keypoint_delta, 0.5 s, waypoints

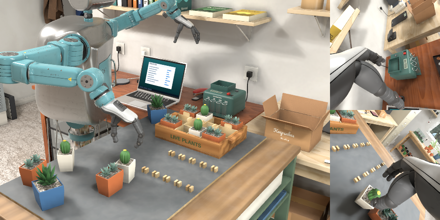R -117 549 1114, 1 100 0, 94 0 -33, 61, tips 15 9 125, 21 85 125, 4 85 126. L 115 431 2068, 0 100 0, -99 0 13, 96, tips 15 12 123, 21 -106 124, 4 -106 125. Base. Camera 695, 0 37 93, 100 -1 0

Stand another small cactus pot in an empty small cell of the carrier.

R494507492496500504502501495t500500500i500500500m500500500 L501500500 B500500500
